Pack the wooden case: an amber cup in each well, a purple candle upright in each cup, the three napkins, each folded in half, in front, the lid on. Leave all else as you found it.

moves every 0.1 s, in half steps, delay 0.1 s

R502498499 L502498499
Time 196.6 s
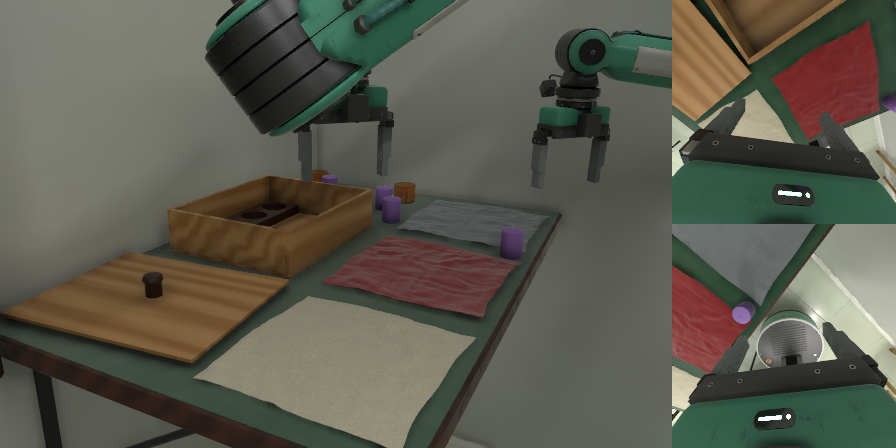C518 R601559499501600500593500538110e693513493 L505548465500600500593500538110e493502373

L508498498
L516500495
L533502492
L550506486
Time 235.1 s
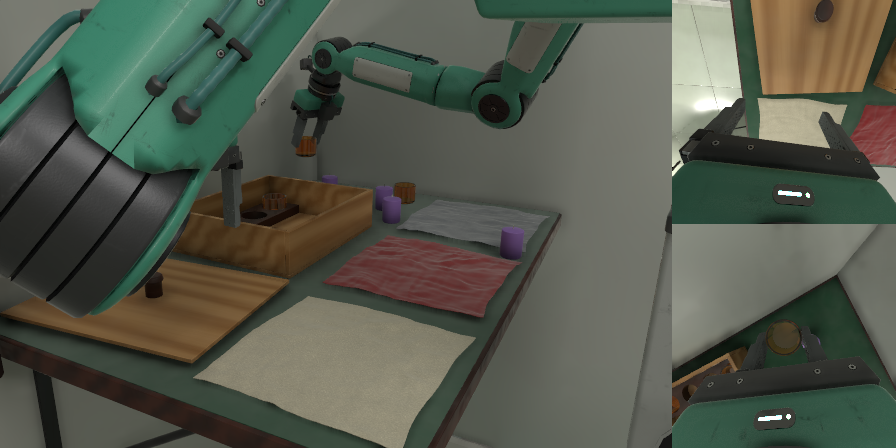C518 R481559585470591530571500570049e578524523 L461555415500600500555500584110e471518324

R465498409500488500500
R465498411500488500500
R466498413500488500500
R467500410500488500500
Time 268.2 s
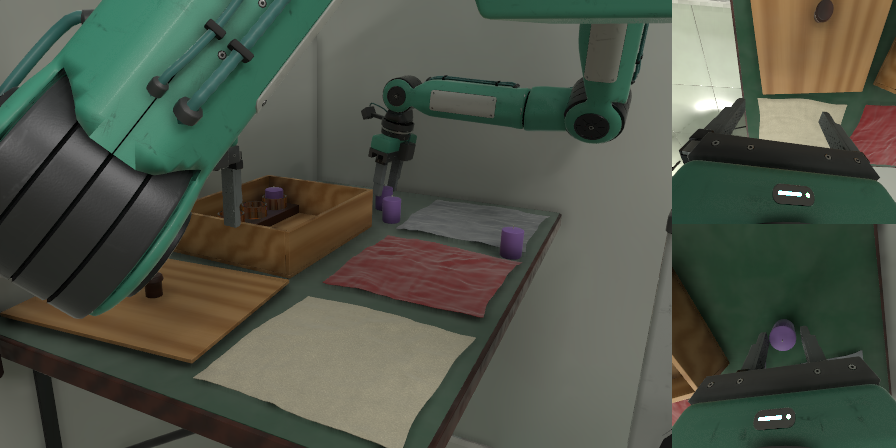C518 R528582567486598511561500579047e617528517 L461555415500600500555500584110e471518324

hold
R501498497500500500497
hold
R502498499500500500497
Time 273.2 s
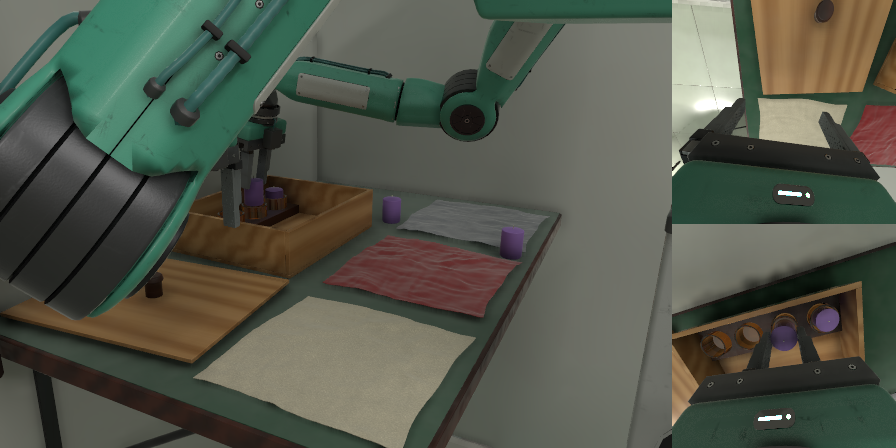C518 R461571534485598510554500584037e560527510 L461555415500600500555500584110e471518324

R502516499
R502518499
R503520501
R502520499
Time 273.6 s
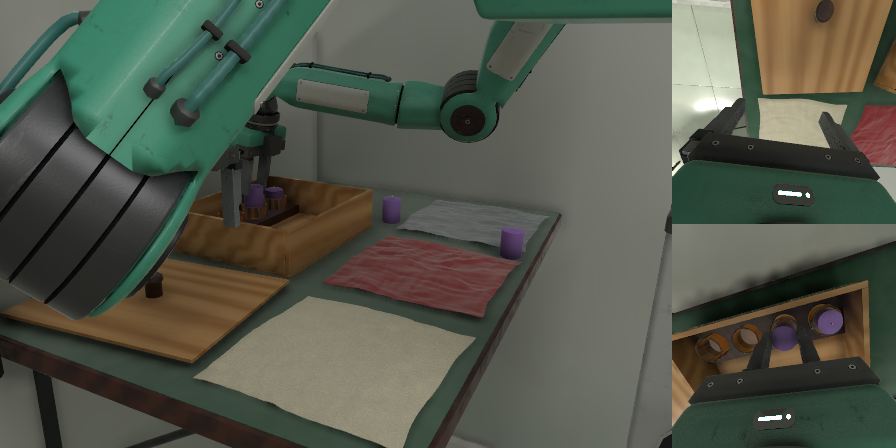C518 R461575534485598510554500584037e560527509 L461555415500600500555500584110e471518324

R502518499
R502512499
R503508501
hold
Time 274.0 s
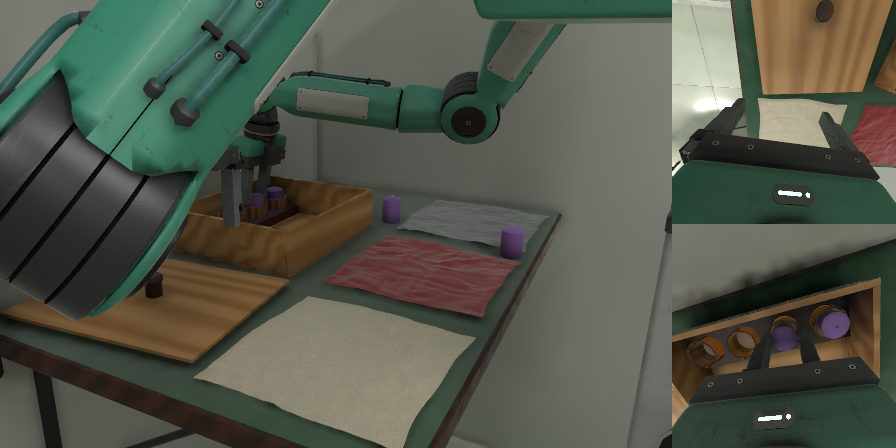C518 R461578533485598510554500584037e560527508 L461555415500600500555500584110e471518324

hold
hold
R502498499500500500509
hold
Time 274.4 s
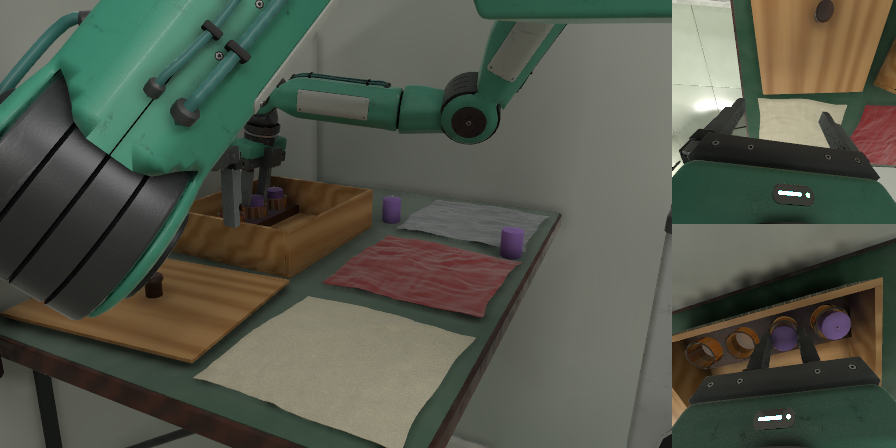C518 R461579533485598510554500584043e560527508 L461555415500600500555500584110e471518324

hold
R503498501
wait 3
R503490498
R505478497
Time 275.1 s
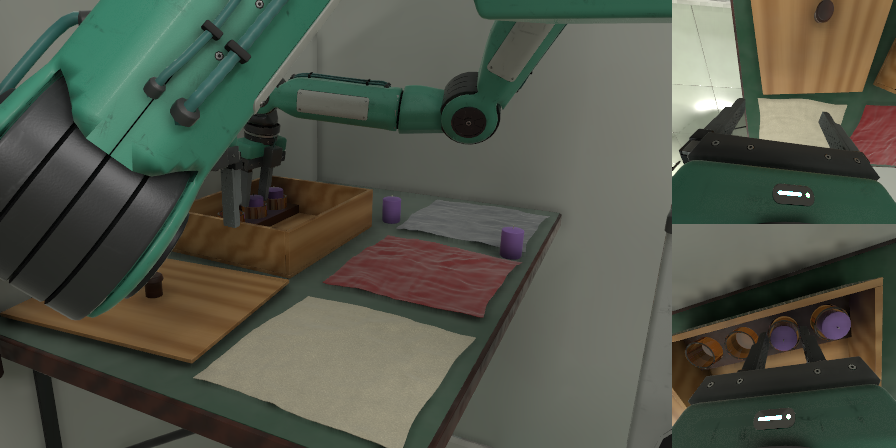C518 R461578533485598510554500584046e560527508 L461555415500600500555500584110e471518324

R510460497
R514448496
R526444496500498500500
R542450500
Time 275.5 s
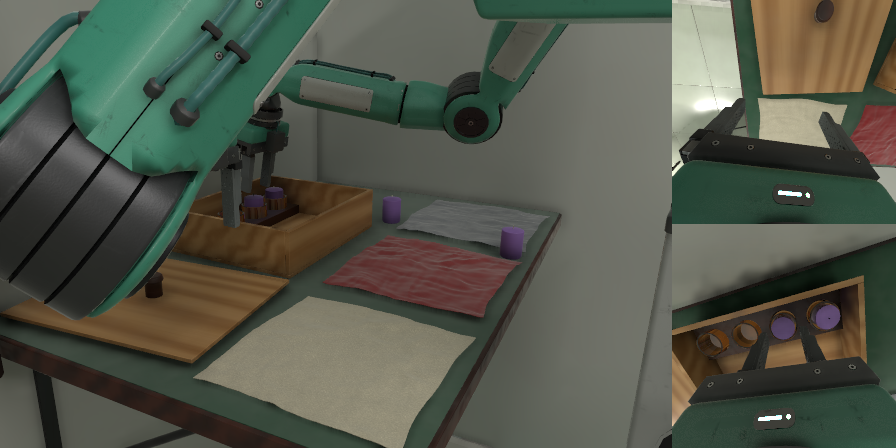C518 R464568533485598510554500584046e562528510 L461555415500600500555500584110e471518324

R565468507500498500500
R584484512497498499503
R594494516497496499500
R598498518500496500500
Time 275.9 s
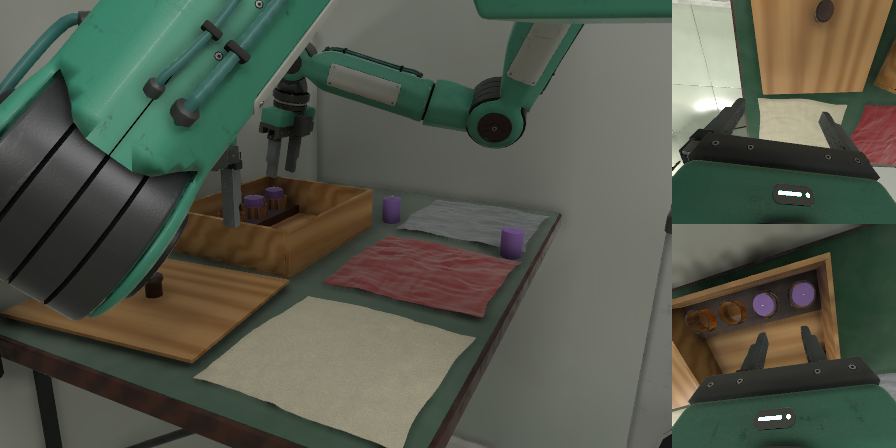C518 R480564535485598509552501585049e577531513 L461555415500600500555500584110e471518324

R599500517
R599500517500498500500
R599500517499496498500
R596500516499496498503
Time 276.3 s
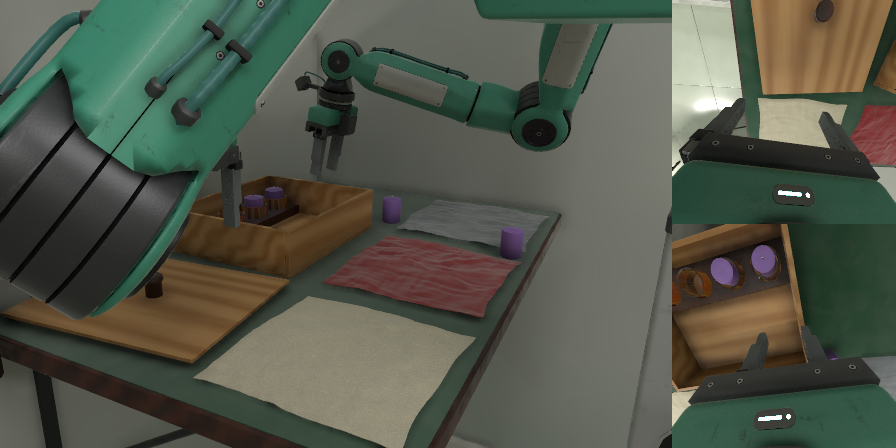C518 R501564539484598508550501587049e597531515 L461555415500600500555500584110e471518324

R598500515500496500500
R598500515500496500500
R594502516500496500500
R587508515
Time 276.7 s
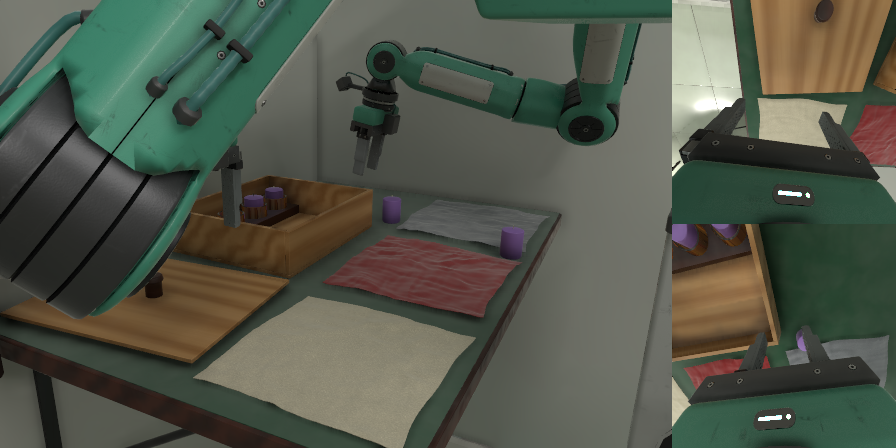C518 R521564542484598508547501588052e618528516 L461555415500600500555500584110e471518324

R566522512
R541534506499498498500
R518544503
R504548502
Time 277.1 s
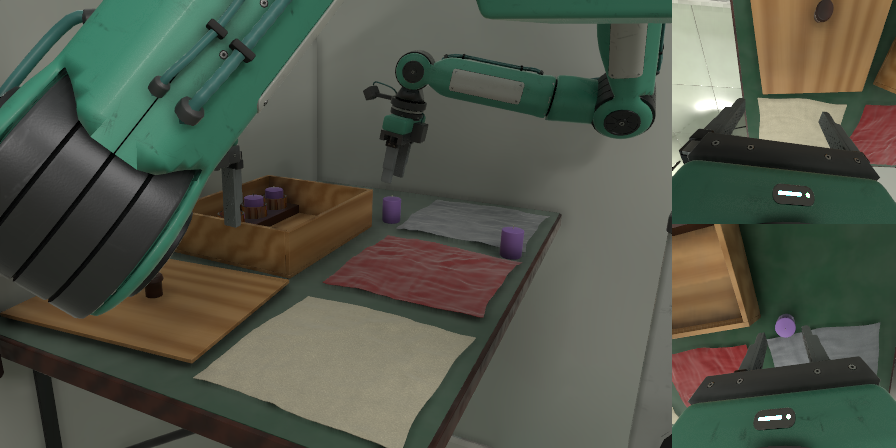C518 R531571544484599507546501589052e628526515 L461555415500600500555500584110e471518324

R497548499
R497544499
R500532500
R500520500
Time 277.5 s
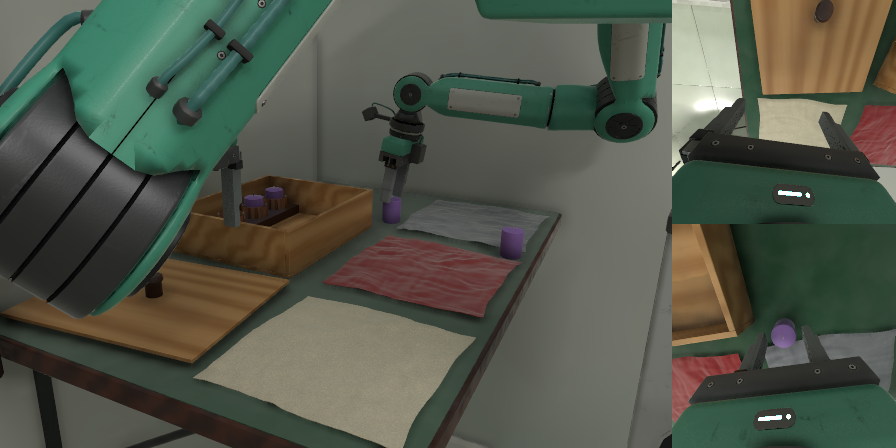C518 R530581545485599507546501589052e627527513 L461555415500600500555500584110e471518324

hold
hold
hold
hold
R502498499501500502497
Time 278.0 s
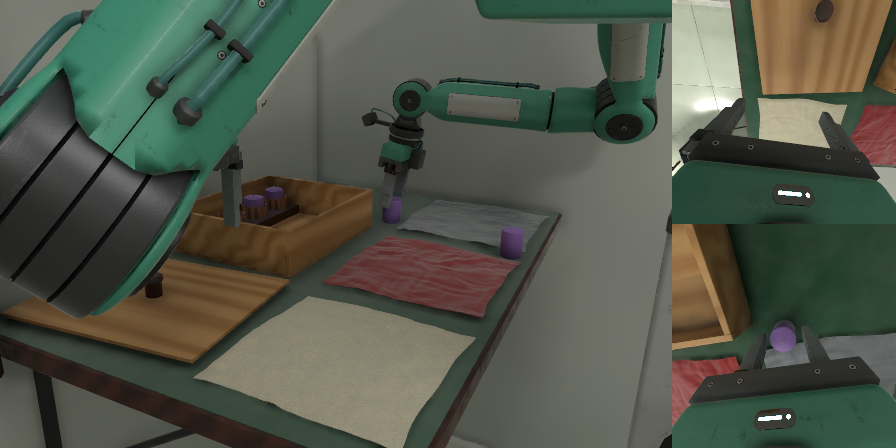C518 R530581545485599507546501589052e627528512 L461555415500600500555500584110e471518324

hold
hold
R502498499500500500497
hold
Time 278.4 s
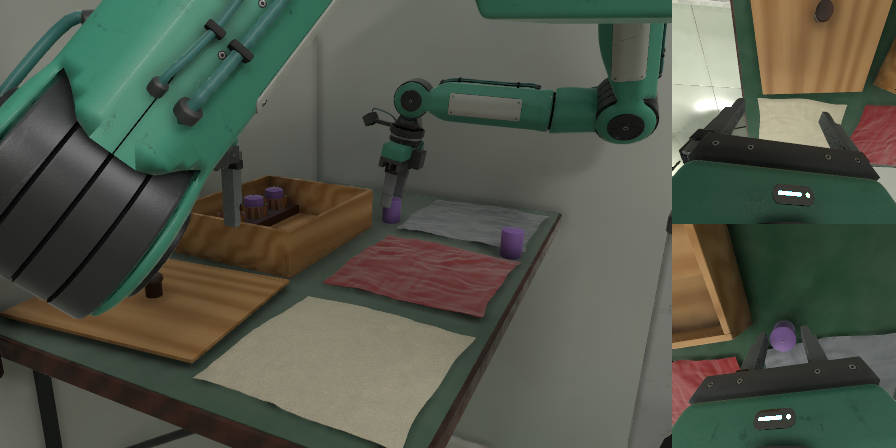C518 R530581545484598507546501589046e627527512 L461555415500600500555500584110e471518324

R500498500500500500497
hold
R501500497500500500497
hold
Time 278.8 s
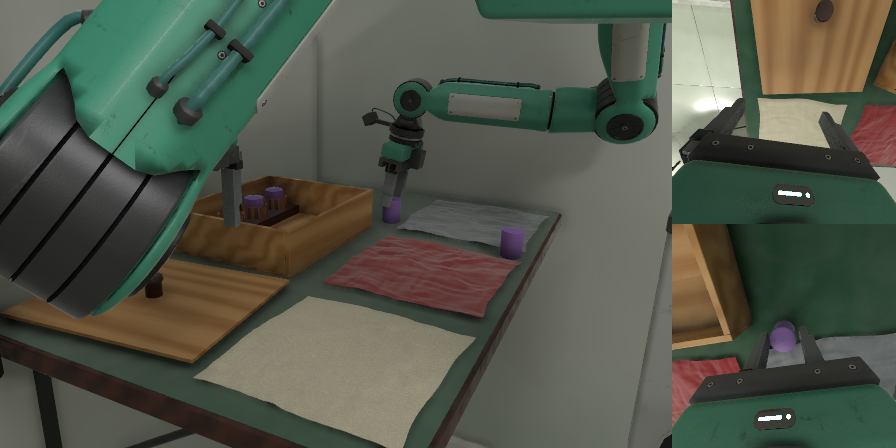C518 R530582545484598507546501589040e627528512 L461555415500600500555500584110e471518324

R502498499500500500497
hold
R502498499500500500497
hold
hold
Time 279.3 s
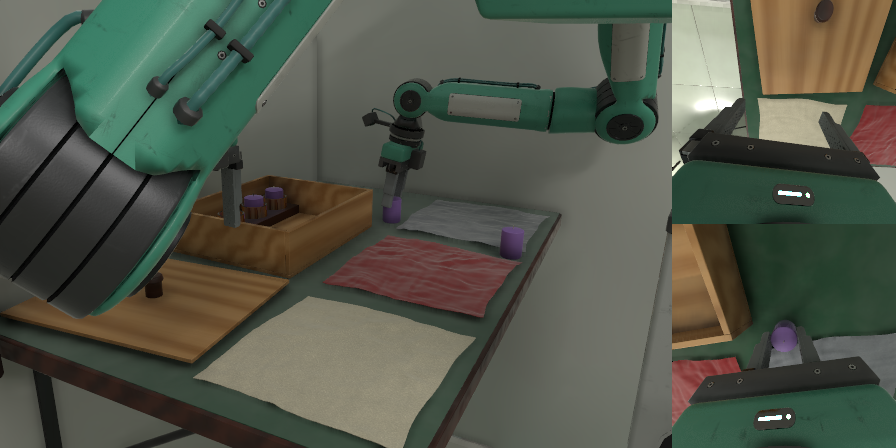C518 R530582545484598507546501589037e627528512 L461555415500600500555500584110e471518324

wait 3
R502490499
R503478498
R507462496
R509448495
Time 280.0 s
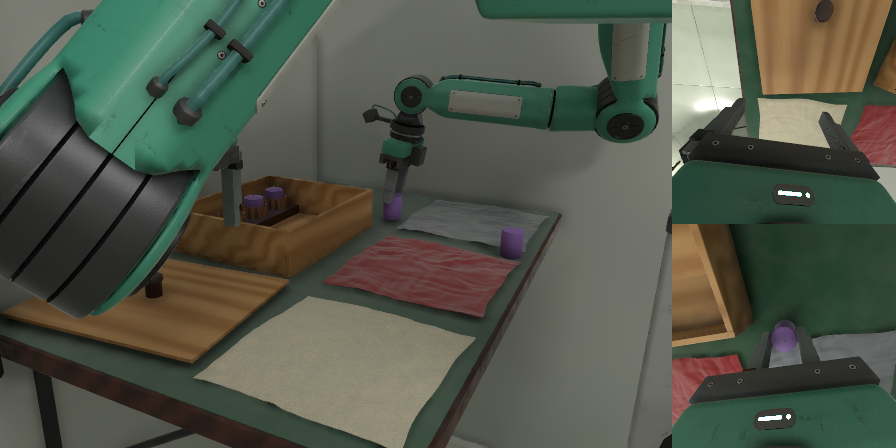C518 R531578544484598507546501589037e628527513 L461555415500600500555500584110e471518324

R510438497
R509430495
R503428493
R492434491
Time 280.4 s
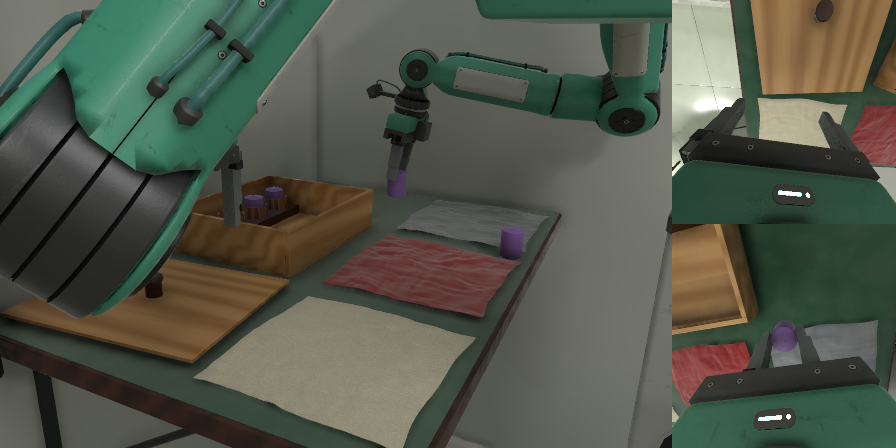C518 R532564543484598507546501589037e629524516 L461555415500600500555500584110e471518324

R470452485
R448470480
R431484474
R420494472
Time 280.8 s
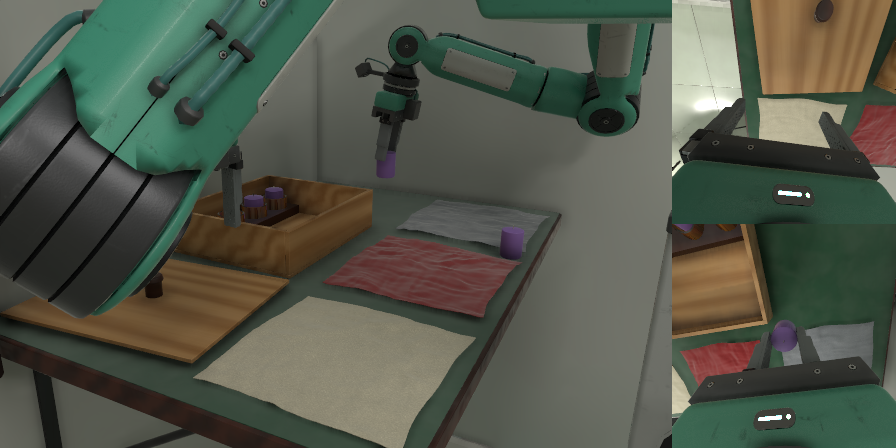C518 R522556540484598507546501589037e618526519 L461555415500600500555500584110e471518324

R416498469
R415498468
R416496469
R416496469
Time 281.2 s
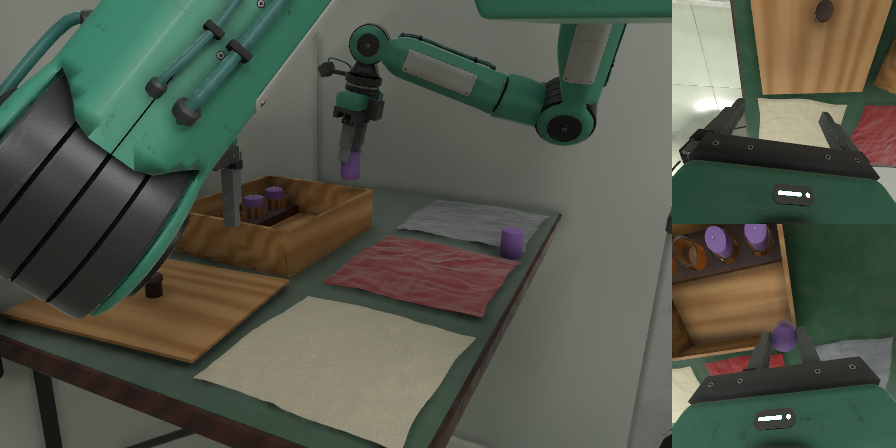C518 R503557533485599507546501589037e600530518 L461555415500600500555500584110e471518324

R417498471
R416498469502500499500
R417496471
R417496471
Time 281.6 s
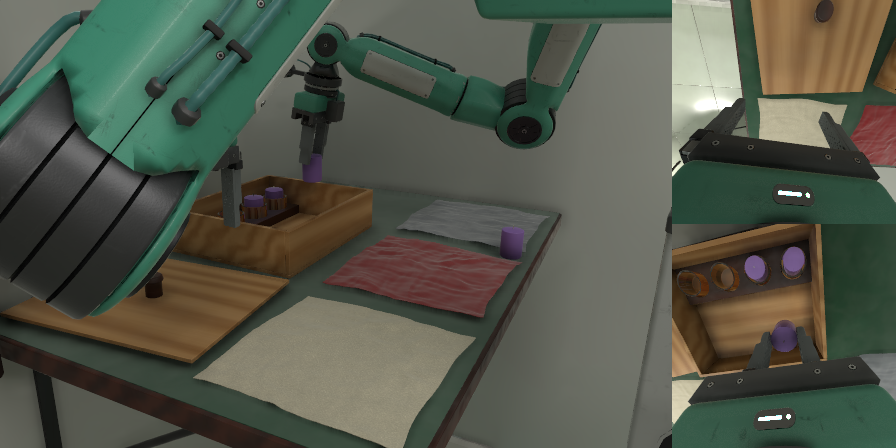C518 R485557527486599508546500589037e581530515 L461555415500600500555500584110e471518324

R419498470
R419498470
R417496471
R418498473
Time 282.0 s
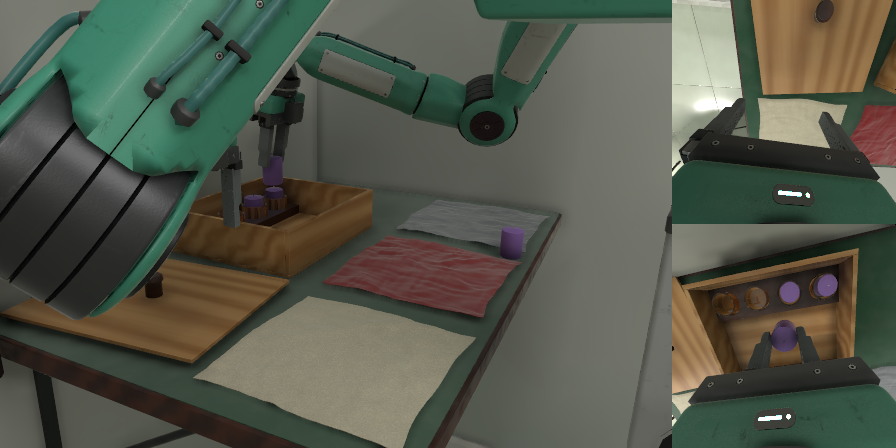C518 R467557521486599508546500589037e564528511 L461555415500600500555500584110e471518324

R430506477
R443518483
R464532491
R481540500
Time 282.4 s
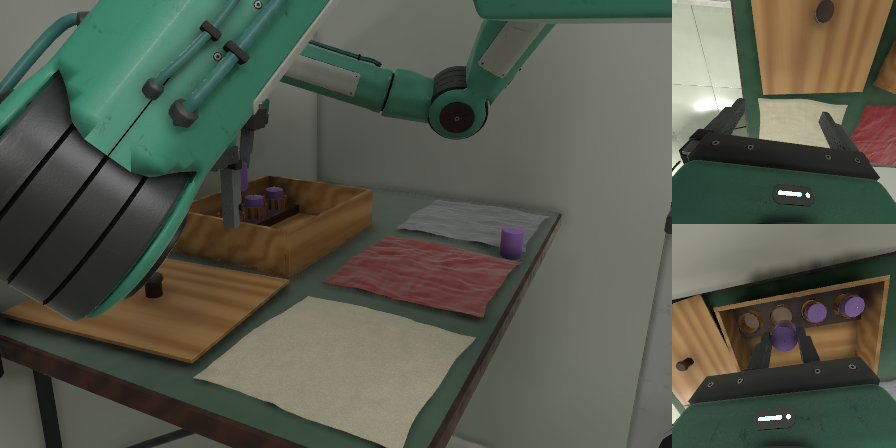C518 R453562517486599508546499589037e553525507 L460555415500600500555500584110e471518324

R493540504
R495536503
R498524501
R501514502
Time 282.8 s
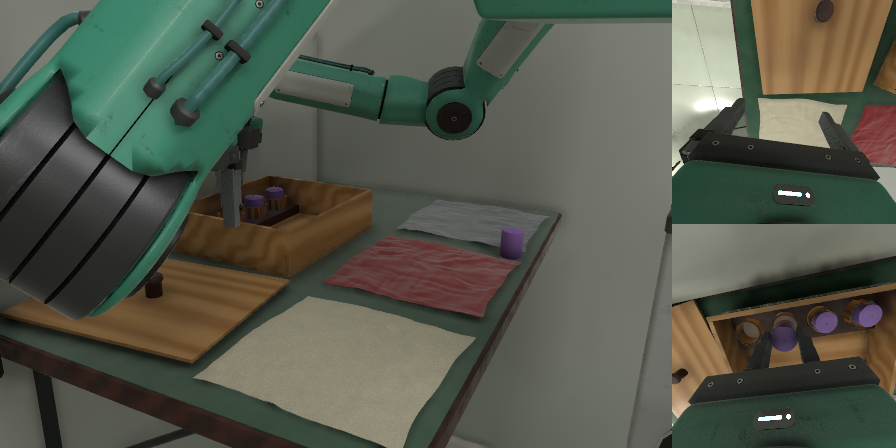C518 R452569517485599508546500589037e552525505 L461555415500600500555500584110e471518324

hold
hold
hold
R503500501
hold
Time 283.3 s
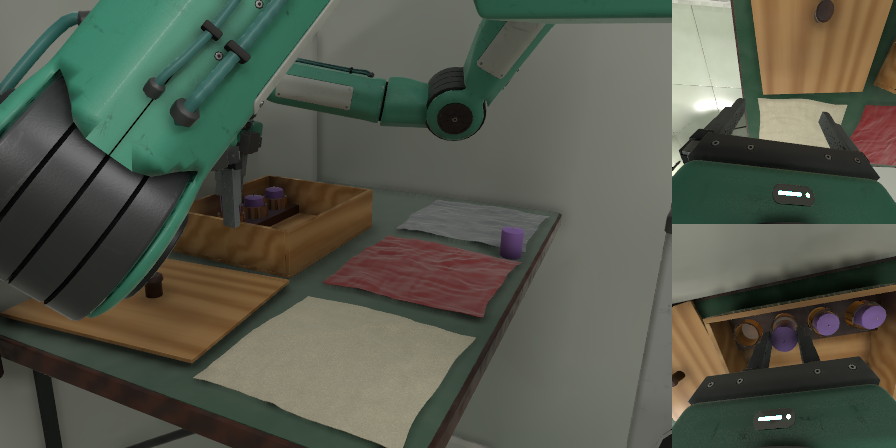C518 R452570518485599508546500589037e552525505 L461555415500600500555500584110e471518324

R503504498
R503508498
R504514500
R503516501
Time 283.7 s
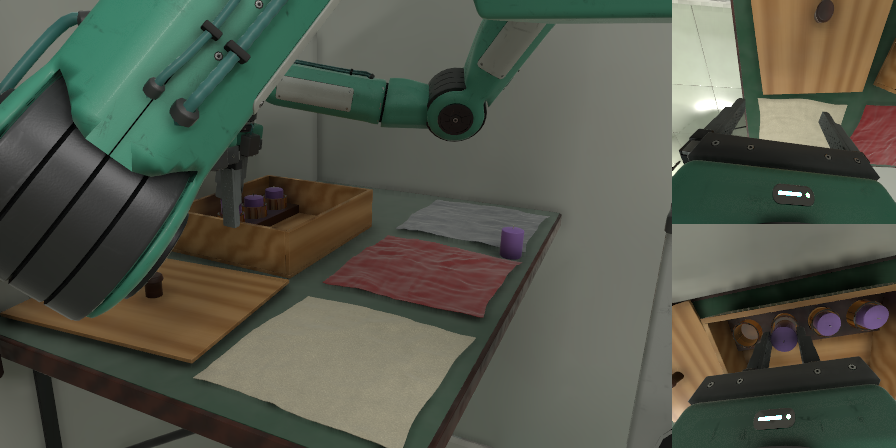C518 R452571518485599508546500589037e553526505 L461555415500600500555500584110e471518324

R503520501
R502520499
R502520499
R503518501
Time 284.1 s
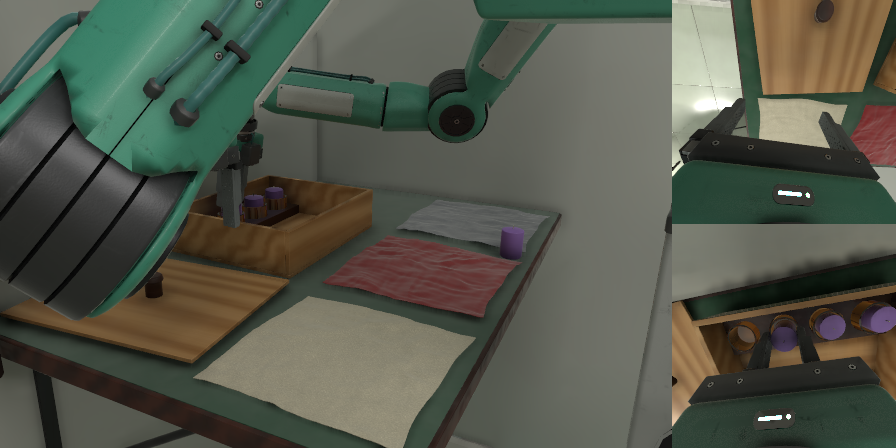C518 R452577517485599508546500589037e553526504 L461555415500600500555500584110e471518324

R503514501
R503508501
hold
hold
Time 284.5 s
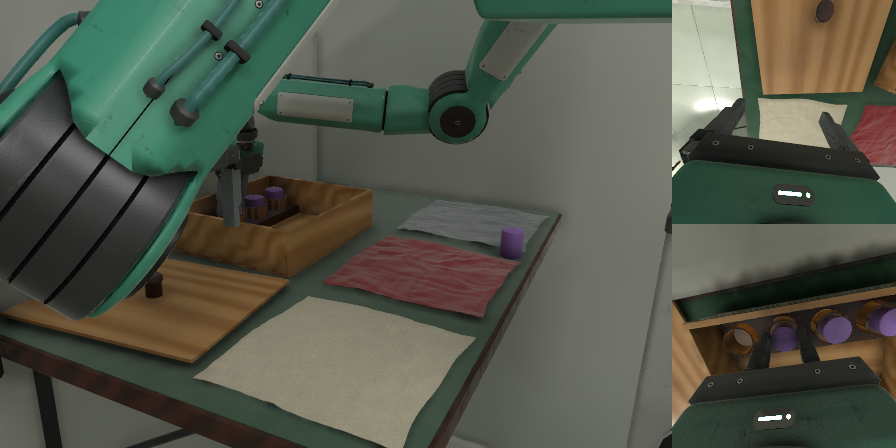C518 R452579518485599508546500589037e553527503 L461555415500600500555500584110e471518324

R502500499501500502509
hold
hold
hold
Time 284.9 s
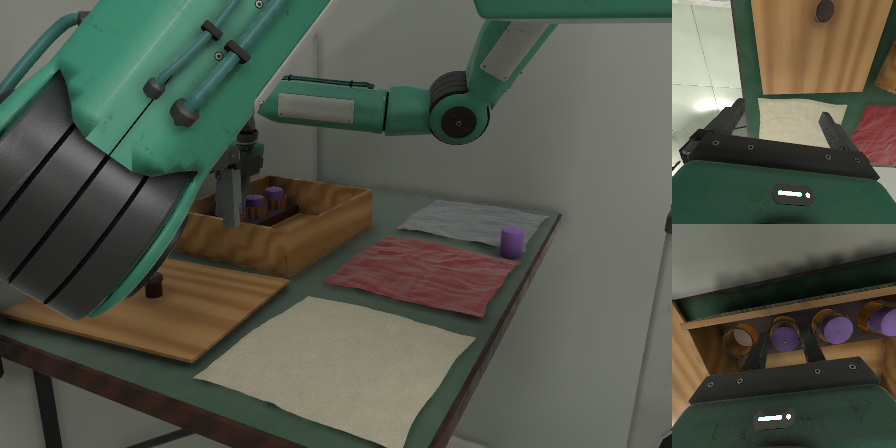C518 R452579517485598508546500589046e553527503 L461555415500600500555500584110e471518324

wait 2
R501492502 L503494501
R501480502e494478501 L503480501e499482503
R503464501e496460500 L503464501e499464503
R503450501e496452500 L502452499e498454501
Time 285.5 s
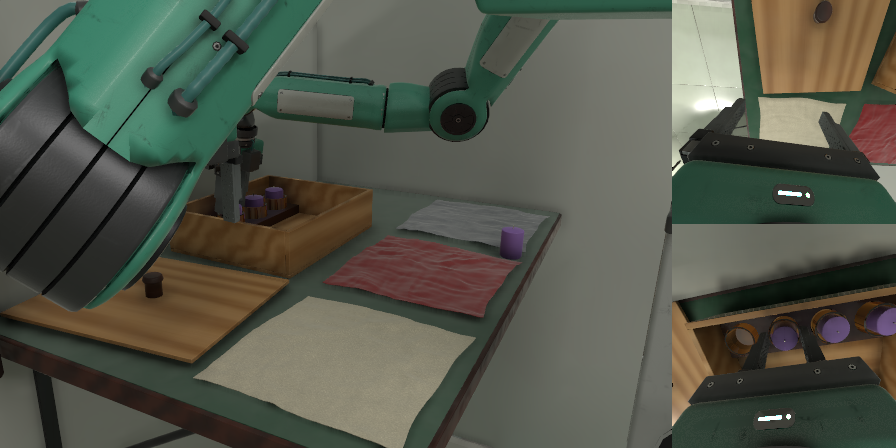C518 R452575518485598508546500589046e553523504 L460551415500600500555500584110e471514324

R504448500e496454500 L503450498e497456502
R503454501e496454500 L502452499e498458504
R503466501e495456499 L501464502e501460502
Re495472499
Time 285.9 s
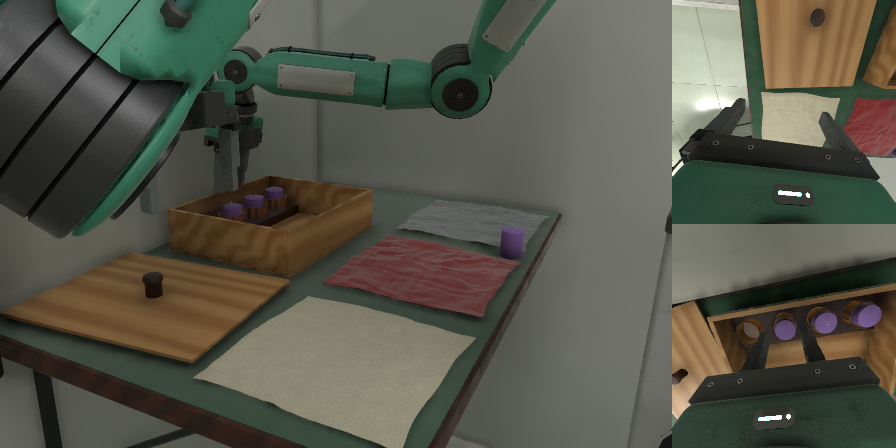C518 R452566518485598508546500589046e553514504 L460542415500600500555500584110e471505324

L503496501
hold
hold
hold
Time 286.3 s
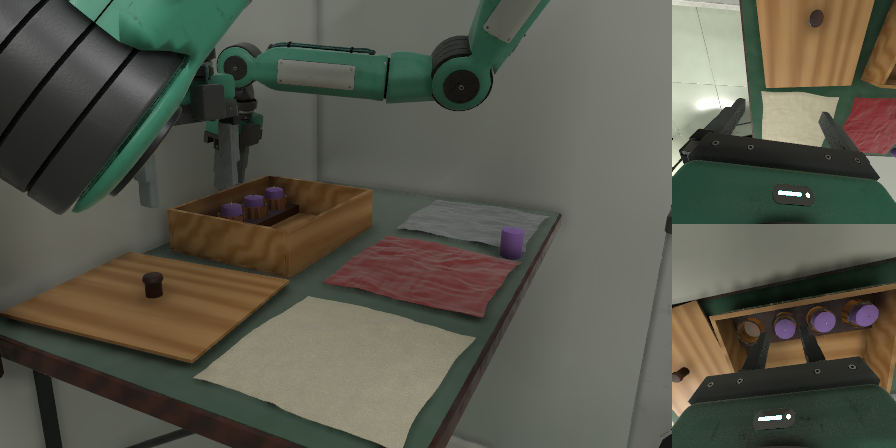C518 R452566518485598508546500589046e553513503 L460542415500600500555500584110e471504324

R515496498500502500500
R533494496500504500503
R558496495500504500500
R579496492500506500500
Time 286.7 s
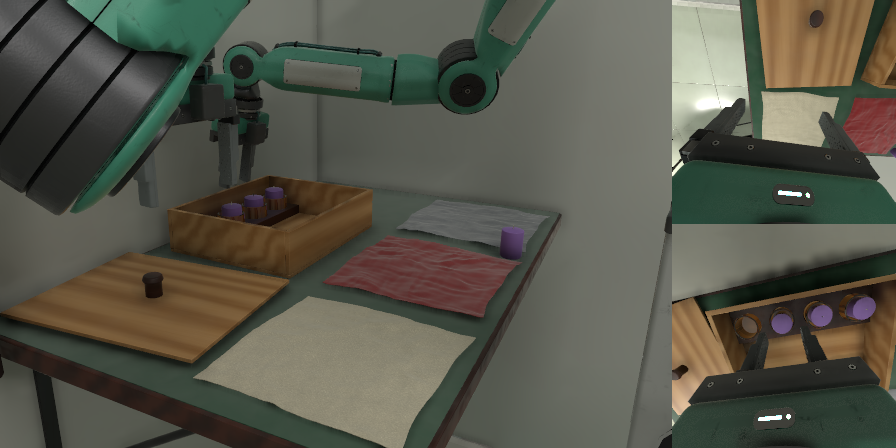C518 R458565517485598509548499588049e559515504 L460541415500600500555500584110e471504324

R593496491500506500500
R597496490499506498503
R599498489497508499500
R597498490498508501500
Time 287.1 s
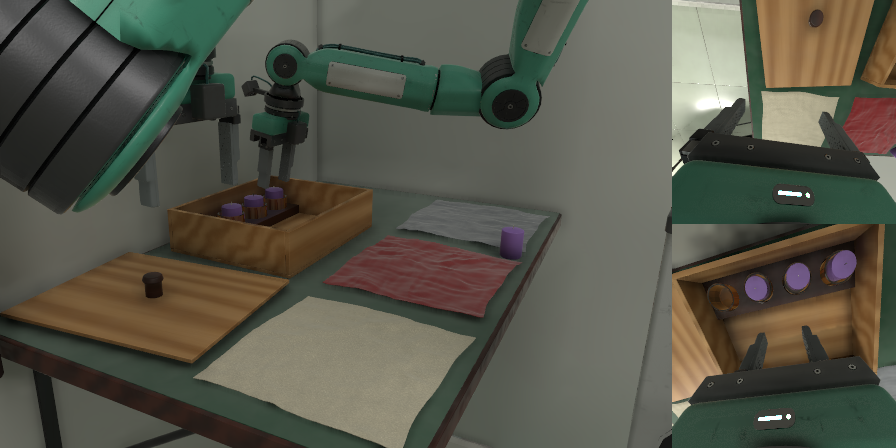C518 R479564515485598509552500585052e579521504 L461541415500600500555500584110e471504324

R597496490500508500500
R600496491500508500504
R597496490500506500500
R597498490499506498500
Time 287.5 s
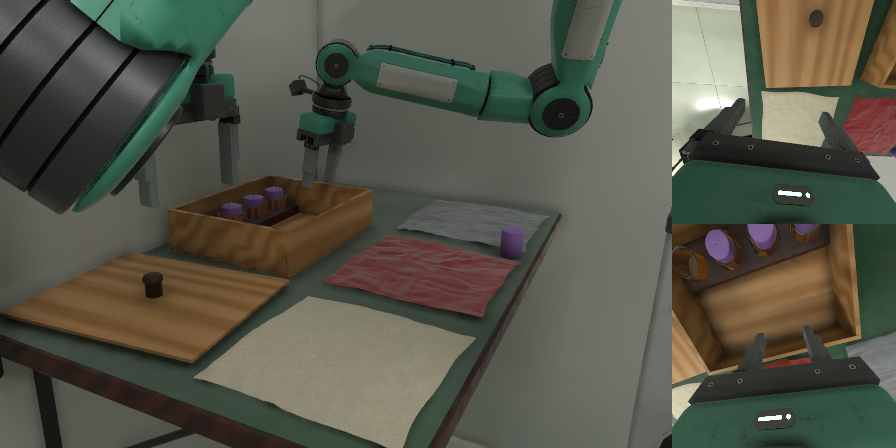C518 R499564513485598510557500582056e599523503 L461541415500600500555500584110e471504324

R596498488499508498500
R596498488499508498500
R595500487
R590504483500502500503e587480496
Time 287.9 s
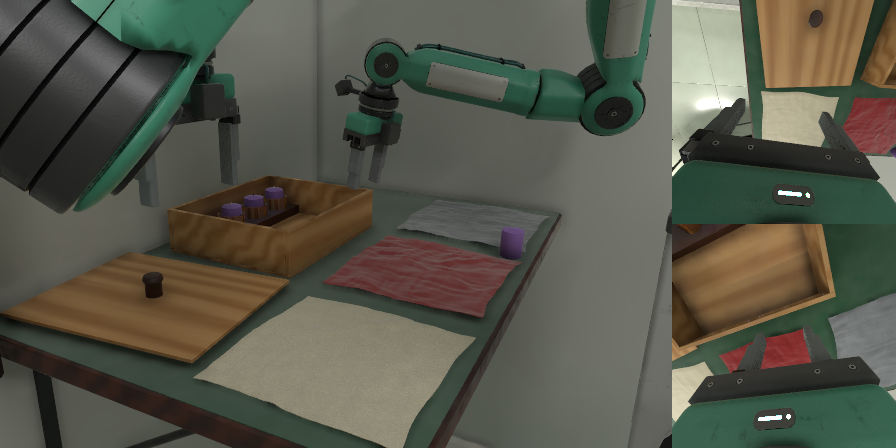C518 R520563511486599510561500579056e619521501 L461541415500600500555500584110e471504324

R585506481
R582508481 L502498499
R579508480
R581510479
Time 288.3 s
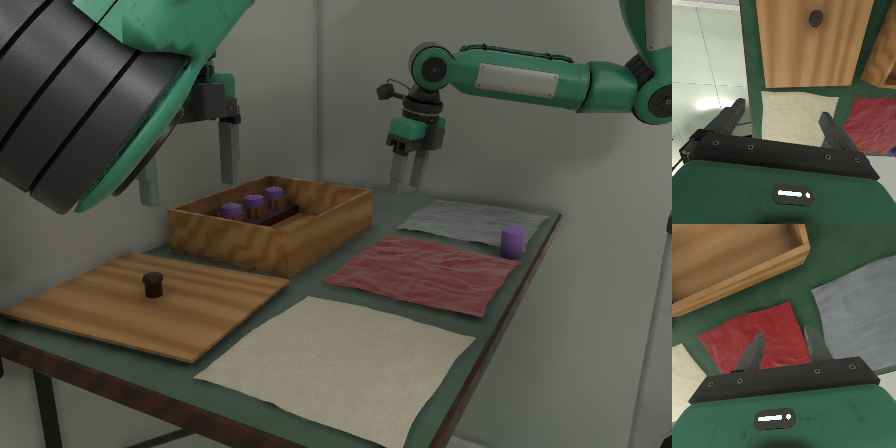C518 R537565507486599510561500579059e637515499 L461541415500600500555500584110e471504324

R583510478
R584508480
R581508479
R579508480
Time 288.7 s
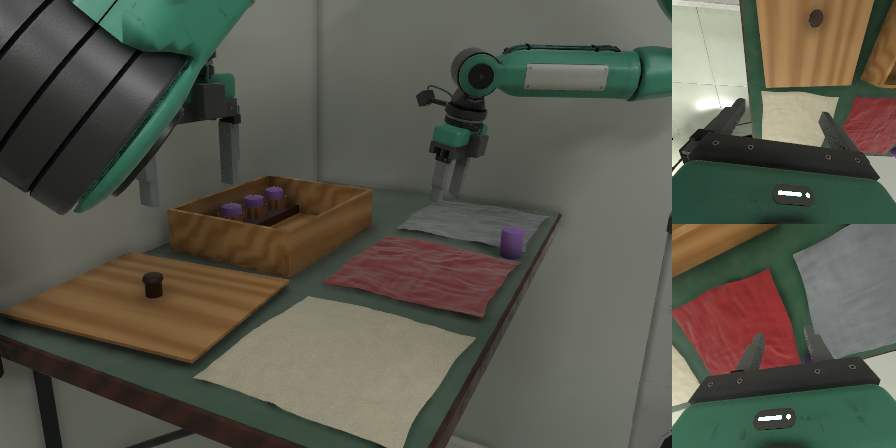C518 R555567502486599510561501579059e655506496 L461541415500600500555500584110e471504324

R581510479
R581510479
R575512480
R565516484
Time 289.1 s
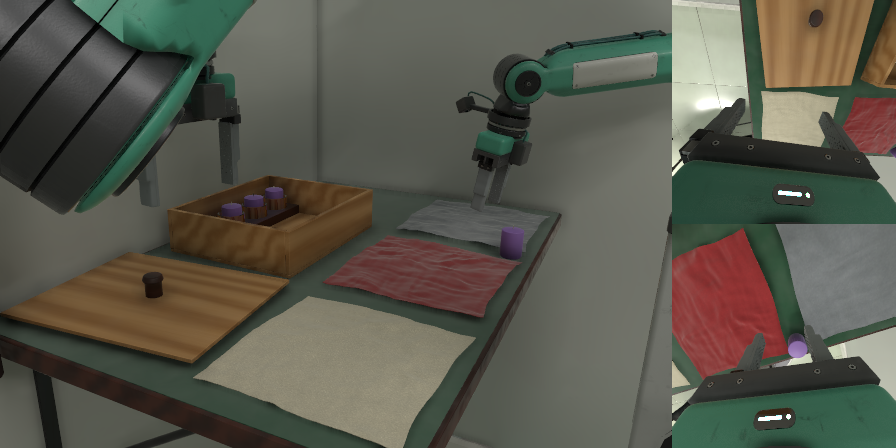C518 R571569498486599510561501579059e669493494 L461541415500600500555500584110e471504324

R546526486e527470491
R527534491e509490492
R515540493e500504488
R509538495e497510488
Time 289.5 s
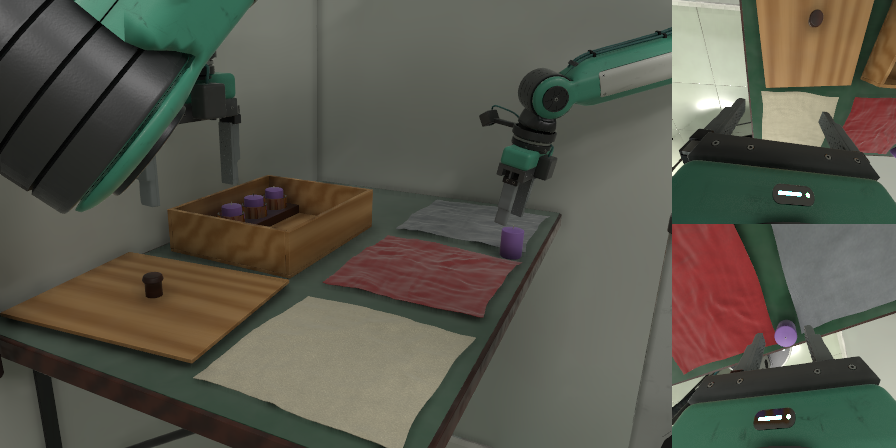C518 R578576496486599510561500579059e672490491 L461541415500600500555500584110e471504324

R505528497e495510491
R505516497e497506495
R503508498e499502498
Re498502501
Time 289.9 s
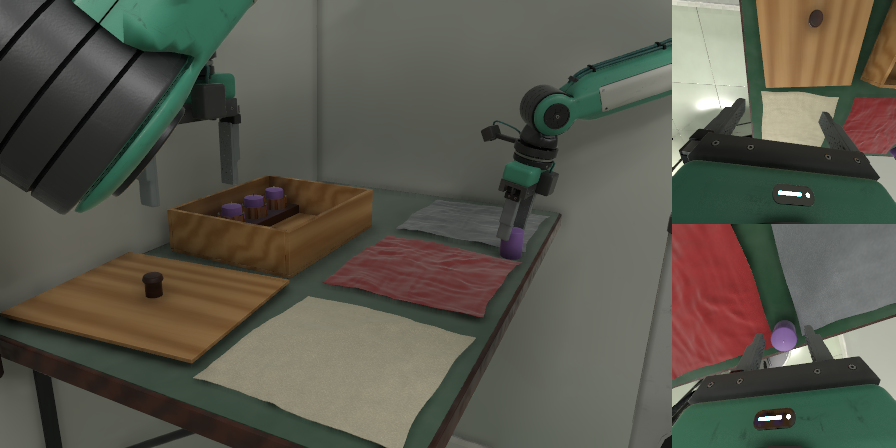C518 R579581496486599510561500579059e672491490 L461541415500600500555500584110e471504324

hold
hold
R502498499500502500497
hold
R502498499500500500497
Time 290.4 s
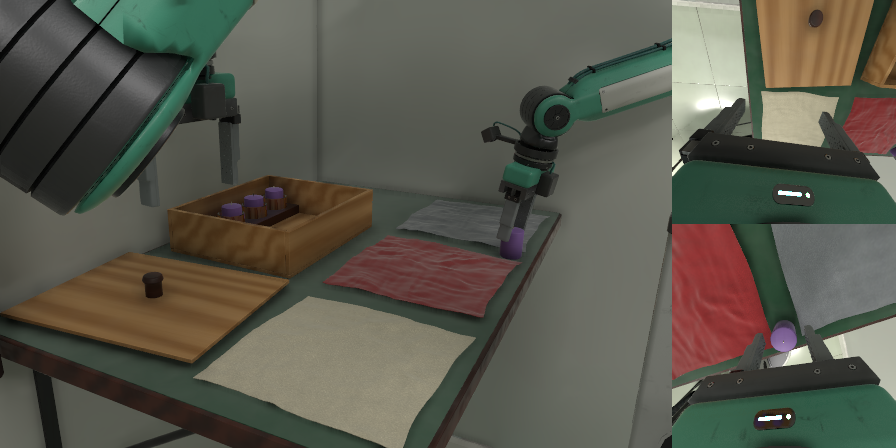C518 R579581496486599510562500579056e672491490 L461541415500600500555500584110e471504324

hold
R502498499500500500497
hold
R501500497500500500497
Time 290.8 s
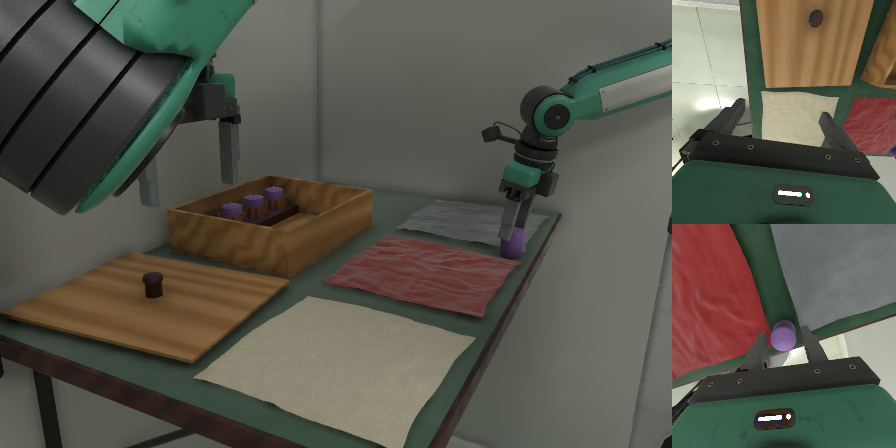C518 R579581496487599510561500579050e672491490 L461541415500600500555500584110e471504324

hold
R500498500500500500497
hold
R502500499501500502497
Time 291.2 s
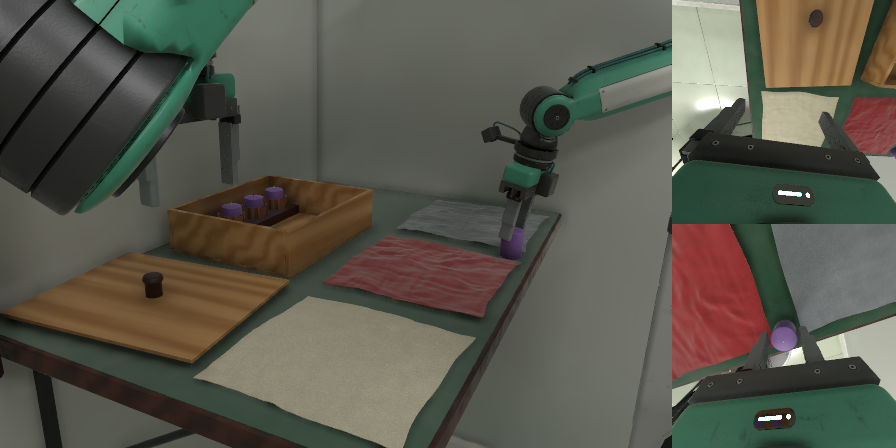C518 R579581496487599510561500579044e672491490 L461541415500600500555500584110e471504324

R502500499
R502498499502500499497
hold
R502500499500500500497
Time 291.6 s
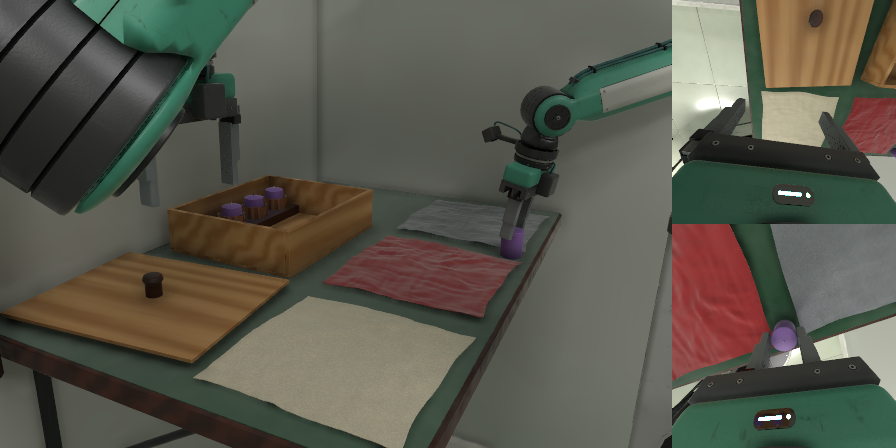C518 R579581496487599511561500579038e672491490 L461541415500600500555500584110e471504324

R502500499
hold
hold
R500492500
R497482499
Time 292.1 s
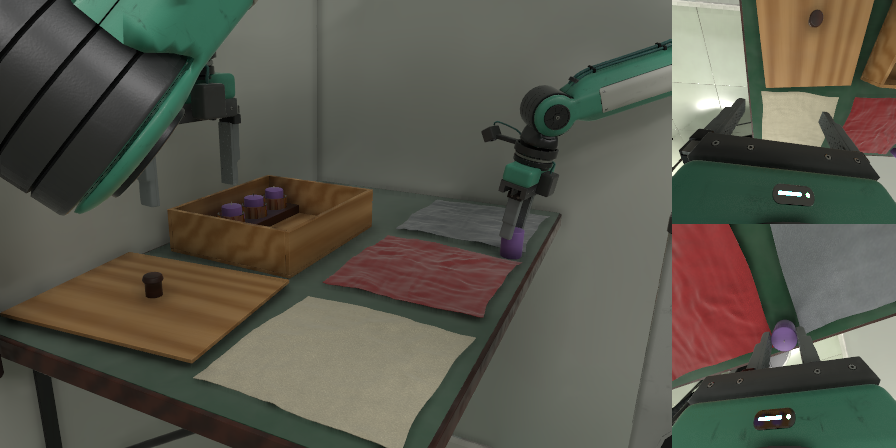C518 R579580496487599511561500579037e672491490 L461541415500600500555500584110e471504324

R489466502
R482456504500498500500
R459452506500494500500
R439458507500490500500
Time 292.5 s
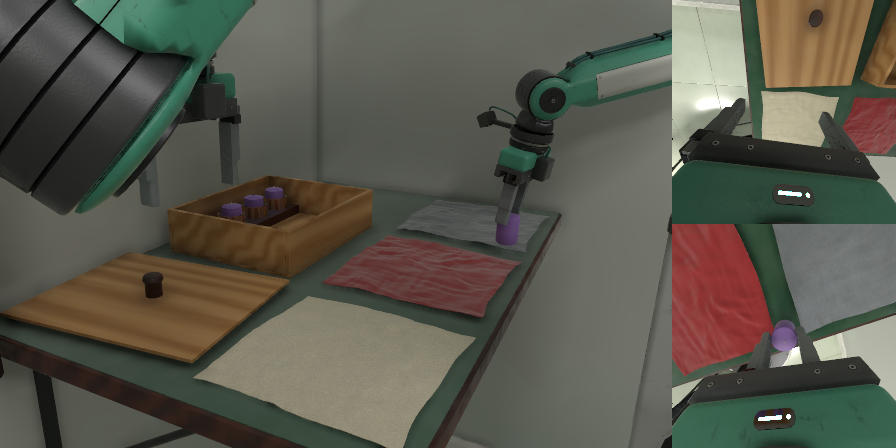C518 R574572497486599510560500580037e670492493 L461541415500600500555500584110e471504324

R419464509500488500500
R410466510500486500500
R408468511500486500500
R410470510500486500500
